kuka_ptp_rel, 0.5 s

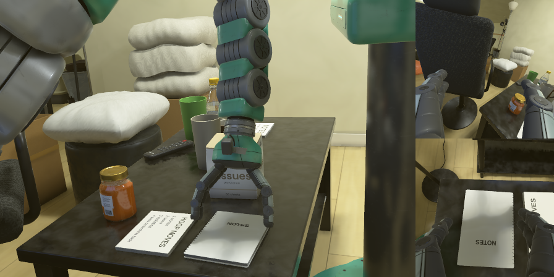R joints -78 25 31 25 -42 -6 60, 351 294 53, 7 48 -87, 100 -6 5, 117, tips 0 -68 146, 12 67 147, -12 67 147. L joints 56 32 -1 9 76 33 -36, 686 522 294, 61 -79 -7, -78 -61 15, 126, tips 0 75 145, 12 -74 147, -12 -74 147. Camera 206 982 418, 24 -93 -29, -97 -22 -9

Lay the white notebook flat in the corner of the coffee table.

R: PTP_REL {A1 3.47, A2 0.91, A3 -3.97, A4 0.06, A5 0.91, A6 -0.92, A7 5.58}
R: GRIP(126.1)
R: SET_thumb({thumb_x 0.0, thumb_y -2.9, thumb_z -0.3})
R: SET_index({index_x 0.0, index_y 2.6, index_z -0.1})
R: SET_middle({middle_x 0.0, middle_y 2.6, middle_z -0.1})
